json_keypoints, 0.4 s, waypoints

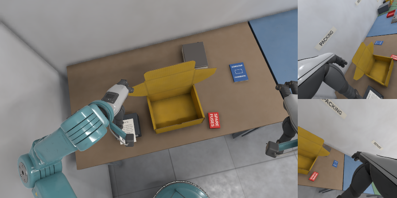R 457 -119 528, 0 0 -100, 100 0 0, 96, tips 16 -37 106, 21 130 107, 4 130 108. L 425 286 496, 0 0 -100, -100 0 0, 96, tips 15 12 123, 21 -106 124, 4 -106 125. Base. Camera 274 118 1096, 30 16 -94, 21 -97 -10
{"right": {"points": [457.2, -119.2, 648.1, 399.0, -119.2, 528.2, 515.0, -119.2, 528.0], "thumb": [15.5, -36.6, 106.2], "index": [21.2, 129.6, 107.0], "middle": [3.9, 130.1, 108.2]}, "left": {"points": [425.1, 286.2, 615.9, 367.1, 286.1, 495.9, 483.1, 286.2, 495.8], "thumb": [15.2, 12.0, 123.1], "index": [21.2, -105.7, 124.2], "middle": [4.1, -106.2, 125.3]}, "base": [0.0, 0.0, 0.000]}

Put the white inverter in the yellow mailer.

{"right": {"points": [457.0, -119.2, 648.1, 399.0, -119.3, 528.2, 515.0, -119.3, 528.1], "thumb": [14.9, -36.5, 106.1], "index": [21.1, 130.0, 107.2], "middle": [3.9, 129.4, 108.7]}, "left": {"points": [425.1, 286.1, 616.5, 367.1, 286.1, 496.5, 483.1, 286.1, 496.5]}, "base": [4.5, -2.9, 0.019]}
